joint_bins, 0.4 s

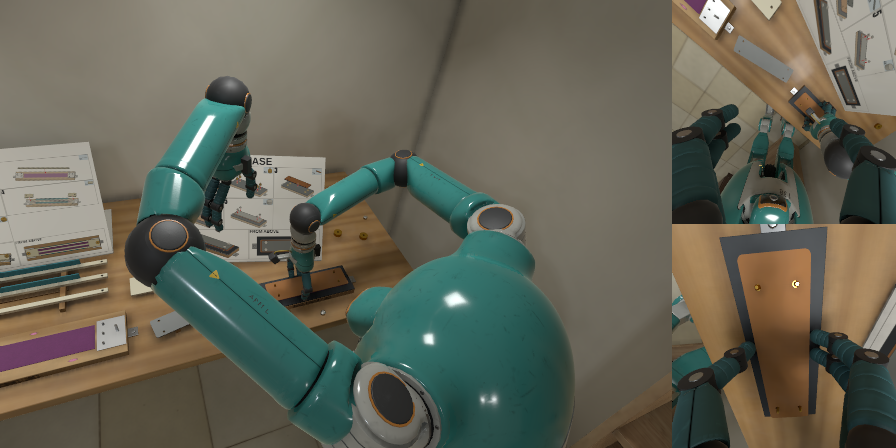R joints 81 48 -77 108 -102 83 -70, 410 -105 838, -1 -2 -100, 85 -52 0, 61, tips 0 -41 146, 12 37 146, -12 37 147. L joints 117 40 -72 75 -72 102 -16, 495 41 1139, 0 0 -100, 18 -98 0, 101, tips 0 61 146, 12 -58 147, -12 -58 147. Torso joints 470. Base. Camera -6 478 1700, 38 -65 -66, -79 -60 14

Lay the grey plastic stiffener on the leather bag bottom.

132 160 139 150 144 135 119 139 128 127 128 128 131 128 128 130 128 107 139 117 145 116 106 178 149 128 121 127 128 139 123 128 139 123 128 128 128 128
